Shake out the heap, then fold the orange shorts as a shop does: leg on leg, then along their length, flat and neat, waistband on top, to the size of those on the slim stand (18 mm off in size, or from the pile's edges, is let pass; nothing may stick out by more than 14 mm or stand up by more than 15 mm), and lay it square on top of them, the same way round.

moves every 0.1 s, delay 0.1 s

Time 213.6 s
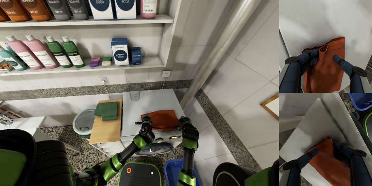C548 R582689333500592539458536417037t500472645i512526646m488526646e548657215 L513688335505591542501458591037t500528646i512474647m488474647e442660243 E505548

R500487494 L499488494
R499485493500501499500 L499486493
R499482492 L498483491
R499479491 L498479490
R500476490500501500500 L498476488
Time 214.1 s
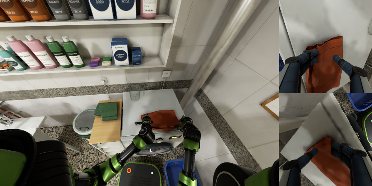C548 R582684331501592540457536417037t500472645i512526646m488526646e547656214 L512683333505590542501458591037t500528646i512474647m488474647e442660243 E505548

R500472488500501500500 L498472487
R500467487500502500500 L498469486
R499463486 L498464485
R499461486500502500500 L497462486
R499461487 L498461486
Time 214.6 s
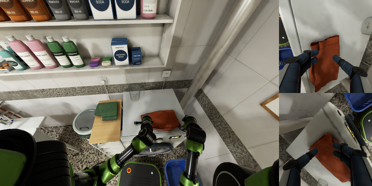C548 R582672327502592540456536418037t500472645i512526646m488526646e547656213 L512671328506590542501458591037t500528646i512474647m488474647e442660244 E505548

R499468490 L498468489
R499479493
L499490496
hold
hold
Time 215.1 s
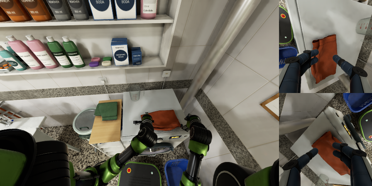C548 R582663324502592540455536418037t500472645i512526646m488526646e547656214 L511663325505591542501458591037t500528646i512474647m488474647e444660245 E505548

hold
R484505501502496499500 L499504502497499500500
R469511502503491499500 L500509505494497499500
R455517502504487499500 L500514508492496499500
R450519502505485499500 L500515509491495499500
R448519503505484499500 L500516510490495500500
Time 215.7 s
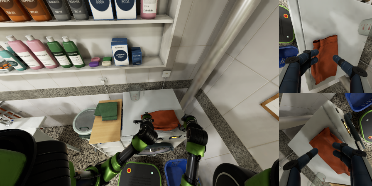C548 R573667325499591542463539416037t500472645i512526646m488526646e549655207 L512666327505593537498463593037t500528646i512474647m488474647e446660246 E505548

R448519503505484499500 L500516510490495500500
R447519503505484500500 L500516510490495499500
R447519503506484500500 L500516509490495499500
R447520503506483500500 L500516509490495499500
R449519503505484500500 L500516509491496500500
